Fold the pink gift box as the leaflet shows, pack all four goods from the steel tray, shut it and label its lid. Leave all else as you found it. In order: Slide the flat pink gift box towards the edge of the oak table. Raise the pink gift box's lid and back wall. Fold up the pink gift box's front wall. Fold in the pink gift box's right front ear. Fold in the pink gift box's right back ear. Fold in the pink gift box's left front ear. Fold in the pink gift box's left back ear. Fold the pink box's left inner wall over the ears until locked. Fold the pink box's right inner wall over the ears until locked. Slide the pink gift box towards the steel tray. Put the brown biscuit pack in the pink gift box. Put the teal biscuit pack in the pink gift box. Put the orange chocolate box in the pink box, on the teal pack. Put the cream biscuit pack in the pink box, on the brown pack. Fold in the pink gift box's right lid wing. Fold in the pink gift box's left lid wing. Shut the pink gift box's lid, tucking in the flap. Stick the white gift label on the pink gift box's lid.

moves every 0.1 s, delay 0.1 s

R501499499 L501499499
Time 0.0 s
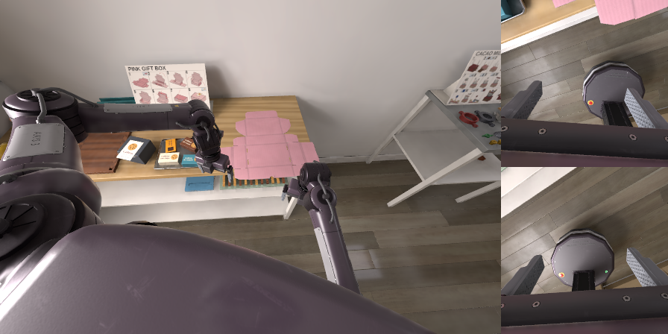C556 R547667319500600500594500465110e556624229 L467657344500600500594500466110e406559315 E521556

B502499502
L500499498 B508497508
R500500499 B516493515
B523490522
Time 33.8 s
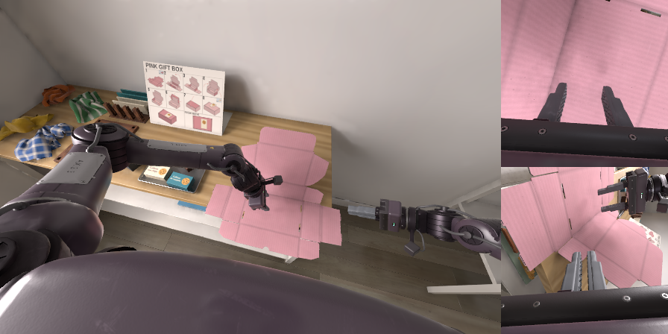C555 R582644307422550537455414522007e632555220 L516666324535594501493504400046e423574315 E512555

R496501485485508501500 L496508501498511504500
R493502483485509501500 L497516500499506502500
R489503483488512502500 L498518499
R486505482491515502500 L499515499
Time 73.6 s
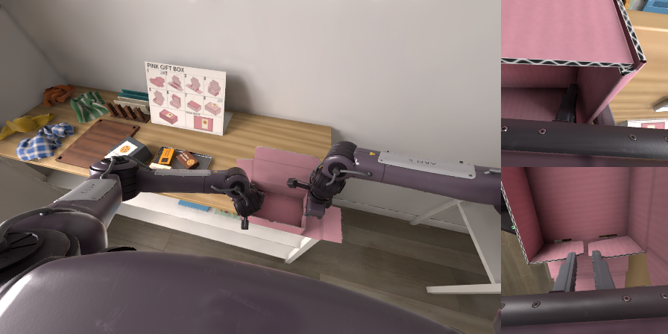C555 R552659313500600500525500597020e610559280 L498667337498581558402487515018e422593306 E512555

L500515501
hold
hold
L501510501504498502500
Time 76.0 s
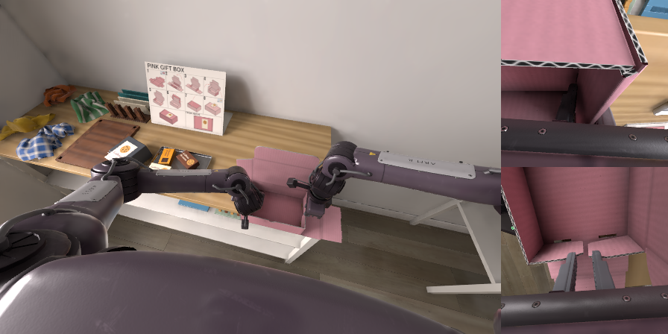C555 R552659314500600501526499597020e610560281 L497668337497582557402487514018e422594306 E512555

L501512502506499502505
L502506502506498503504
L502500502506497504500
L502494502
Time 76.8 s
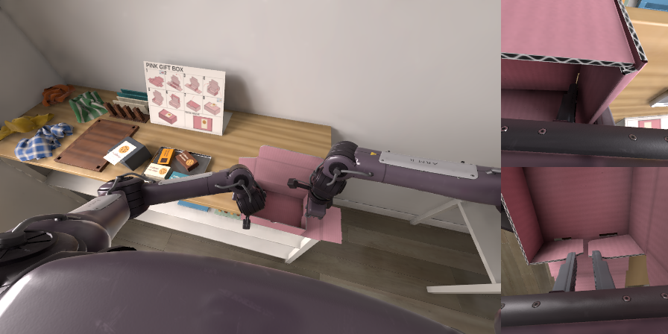C555 R552659312500600500525500597020e610559279 L497663336493582558402483513017e424603297 E512555

hold
Le502503497
L500504503505498501500
L499509503505498499500
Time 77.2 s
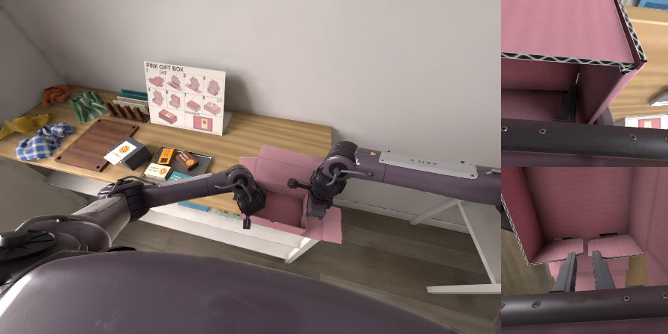C555 R552659312500600500525500597020e610559279 L498664336494582557402483513017e423602297 E512555

L500511503505499499500
L500511503505499499500
L500509503
L500508502
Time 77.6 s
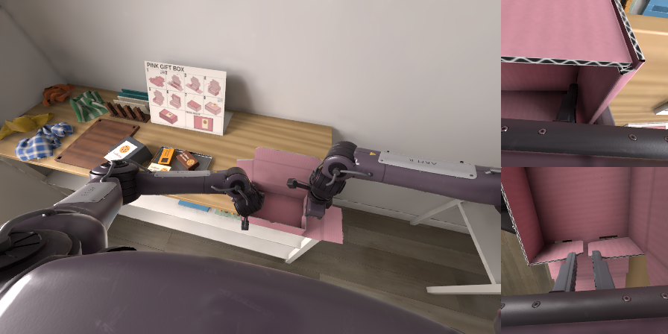C555 R552659313500600500525500597020e611559279 L498668336498583556402488515017e422594304 E512555

L500510502
L500513502
L500516502
L500519502
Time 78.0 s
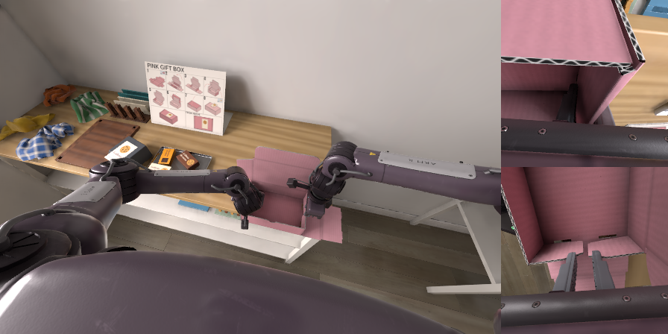C555 R552659314500600501526499597020e610560280 L498668337498583556402488515017e422594305 E512555

hold
hold
L500519502
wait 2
L501513502506498503506
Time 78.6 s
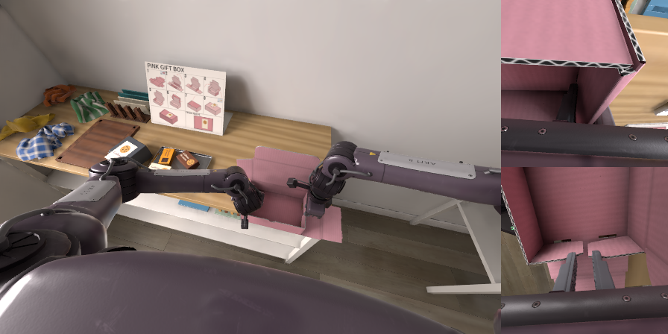C555 R552659314500600501526499597020e610560280 L498668337498582557402488515017e422593306 E512555

L501508502506497504508
L501502501506496505500
L501496502507496505509
L502490502507495505500
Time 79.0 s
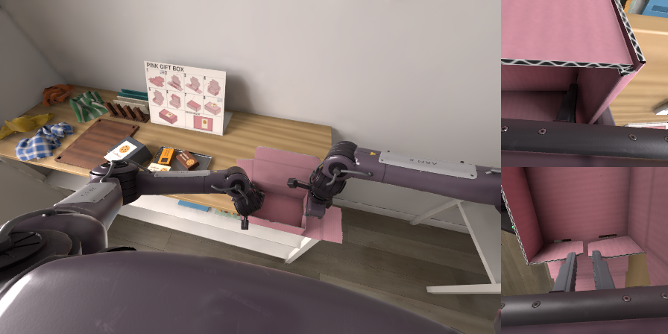C555 R553658312500600500525500597020e611559279 L498667336497582557402486515019e423596302 E512555

L502488502506495505500
L500493502
L500498502
hold
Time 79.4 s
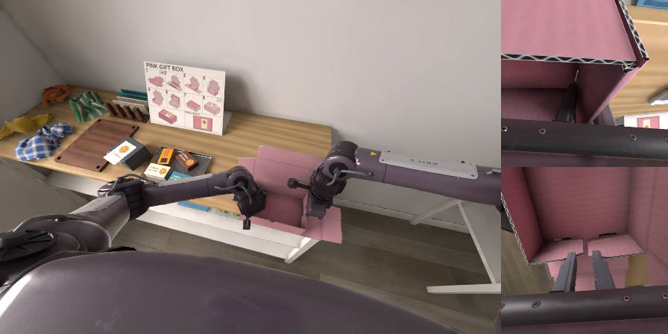C555 R552659312500600500525500597020e610559279 L497664336492580559403481512019e424603297 E512555

hold
L501504501503498499500
L501509501502499498500e495480519
L501511501502500498500e496480517
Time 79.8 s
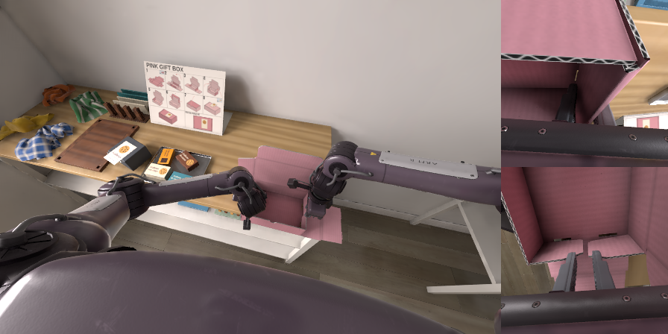C555 R552659312500600500525500597020e610559279 L497665336494580559402483512019e423598300 E512555

L500510501502500498500
L500510501
L500513501
L500516501
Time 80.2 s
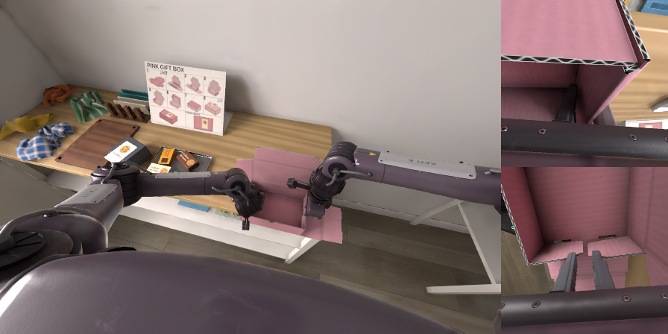C555 R552659313500600501526499597020e610559280 L497667337497581559402486513019e422595304 E512555

L500518501503500501500
L500520501
L500521501
R501501503500500500500 L501500503501500500505
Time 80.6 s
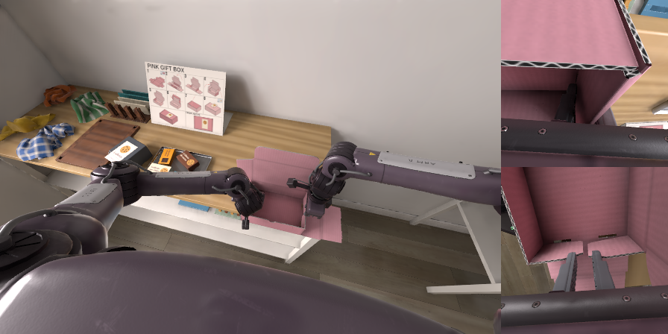C555 R552659313500600500525500597020e610559280 L496671335496586552401488511021e421599300 E512555

R500503503 L501492513511505504500
L500496507509501503508
hold
hold
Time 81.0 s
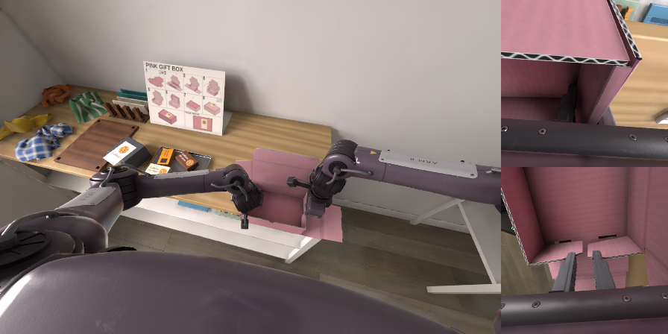C555 R552658313499600501526500597021e610559278 L497669335497586551402488514018e421596301 E512555

R501490498500498499510 L499493501504498501510
R502477498499496499512 L498489501503498501508
R503476498502494500500 L500491499
R504484495504491499509
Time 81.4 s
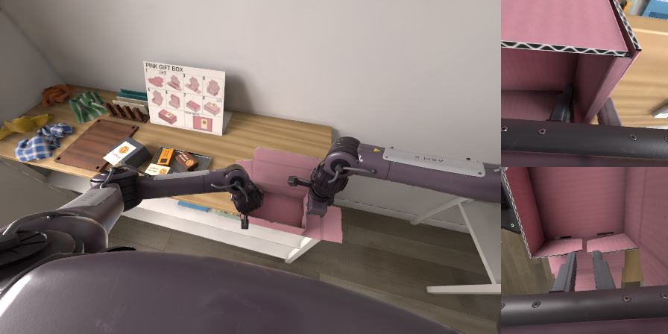C555 R552652312500600501522499598025e612555276 L496667335496584554402488513028e421598298 E512555

R506494493507487499500
R508502492509485499494 L499500499501500499497
R509505492509484499500 L501500500503502496500
R509505492509484499497 L503500501504504493497
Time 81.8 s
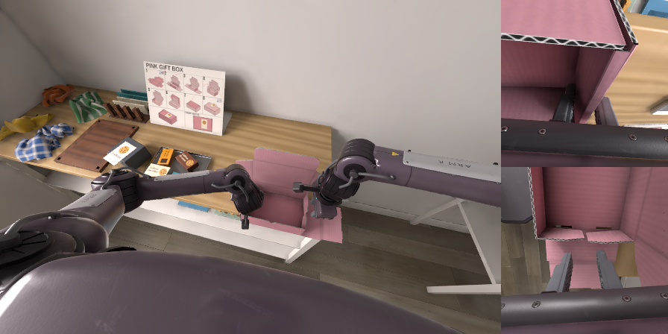C555 R556650310500599512502488599027e617555270 L496666335497583555401488513023e419595301 E512555

R508504492510485499500 L503500502505505492500
R508504491510485499497e514499475 L502499501505505492480
R508504491510484499500 L501499500503504494500
R508504491510484499497
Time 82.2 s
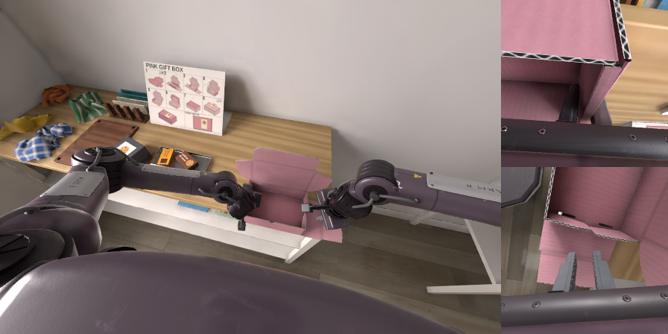C555 R559652307497597526478474594021e624554258 L498666336510579560402498519009e414581307 E512555

R508504491509485499500 L500501499500500500500
R508504491509484499497
R507504491510484499500
R507503491510484499497
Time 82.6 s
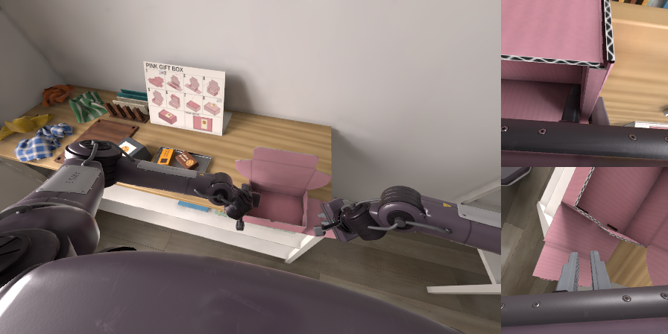C555 R563654303491592538456462581015e630556241 L498666336511579560402499519009e414582307 E512555

R506503491510484500500
R506503491510484500500 L499501499
R507504491510484499500 L499505500
R507503491510484499496 L499509500
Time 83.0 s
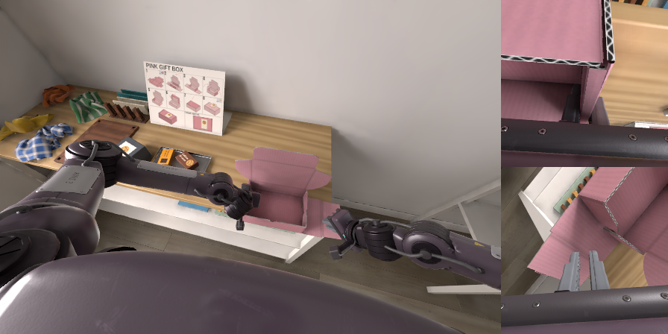C555 R566655300481586548438452562012e632556225 L498666336511579560402499519009e414582307 E512555

R506503491510484499500 L499510500
R506504492510484499500
R507504492510484499500
R506505491509484498495
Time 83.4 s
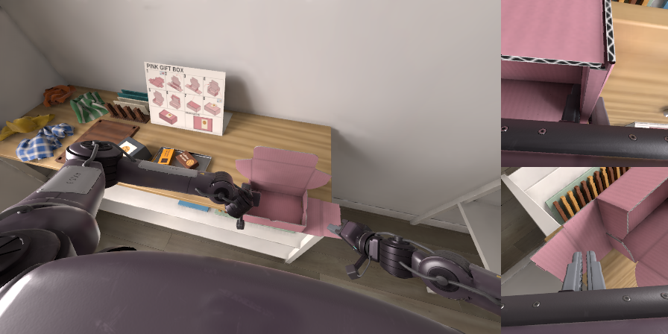C555 R570657297470578554425445538006e631555216 L498667337511579560402499519009e414582309 E512555

R503509489509485497500
R500514487510485496500
R498520486510486494500
R496523485510486492500e500510512
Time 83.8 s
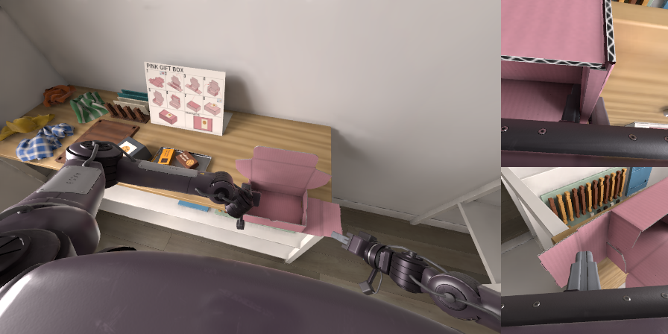C555 R571662292461572557417446511000e631556216 L498666337511579560402499519009e414582309 E512555

R495525484510487492500e500514511
R496526486509488492500e499518513
R498527497506493495500
R501526507
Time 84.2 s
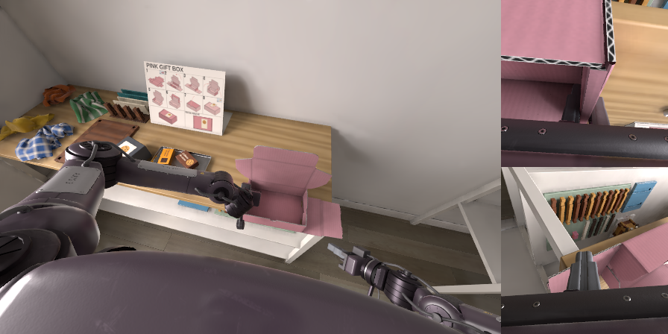C555 R570674286458568559411456488000e631563222 L498666337511579560402499519009e414582309 E512555

R501517508500499500500
hold
hold
R499499499
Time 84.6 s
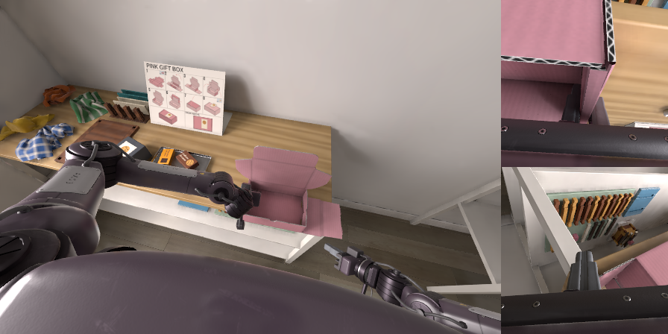C555 R571680288457568559411456486000e630566226 L498666337511579560402499519009e414582308 E512555

hold
hold
R499499501
R498499502
hold
